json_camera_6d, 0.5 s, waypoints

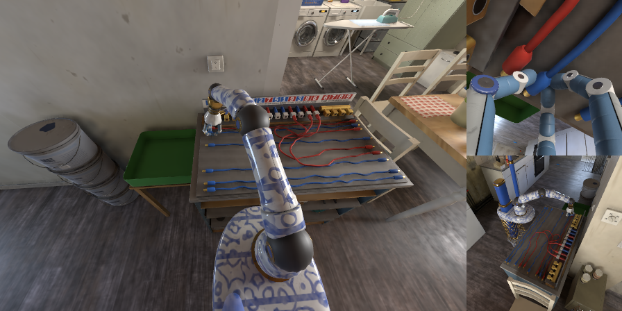R -127 -127 875, -22 60 77, 22 80 -56, 13, tips 0 -19 145, 10 10 142, -6 9 141. Base. Head -4 53. Camera 652, 0 -60 -80
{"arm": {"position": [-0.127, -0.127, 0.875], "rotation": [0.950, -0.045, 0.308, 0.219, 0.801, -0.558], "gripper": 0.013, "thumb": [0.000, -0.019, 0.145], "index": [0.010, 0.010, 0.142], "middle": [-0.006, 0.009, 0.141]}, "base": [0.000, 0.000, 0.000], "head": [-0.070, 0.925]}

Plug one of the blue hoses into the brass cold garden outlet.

{"arm": {"position": [-0.128, -0.126, 0.878], "rotation": [0.949, -0.044, 0.311, 0.219, 0.801, -0.556], "gripper": 0.039, "thumb": [0.000, 0.021, 0.115], "index": [-0.027, -0.016, 0.101], "middle": [0.027, -0.015, 0.102]}, "base": [0.000, 0.000, 0.000], "head": [-0.070, 0.925]}
